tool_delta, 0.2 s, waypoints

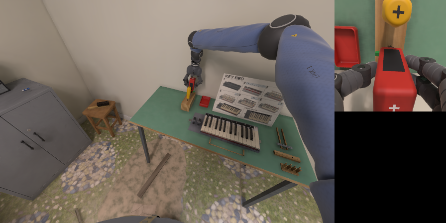R 197 537 878, 3 99 16, -92 -3 40, 35, tips 0 -28 176, 15 30 178, -15 30 178. Base. Camera 703, 0 69 73, 100 1 0

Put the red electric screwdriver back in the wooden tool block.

R499500500500500500486t500507498i500494499m500494499 B500500500
